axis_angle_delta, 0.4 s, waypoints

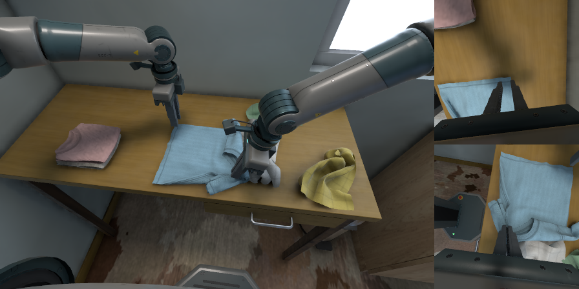R 441 -7 872, 0 26 -97, 100 0 0, 4. L 613 212 889, 0 0 -100, 100 0 0, 23. Base. Head 7 53. Camera 130 10 1415, 60 7 -80, 12 -99 0

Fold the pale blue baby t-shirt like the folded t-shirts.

right position: 0.0 0.0 0.0; rotation: 0.99 0.00 0.11 0.1; gripper: 0.5
left position: -0.1 0.0 -0.2; rotation: 0.93 -0.11 0.34 0.1
base: 0.0 0.0 0.0
head: -0.1 -0.1
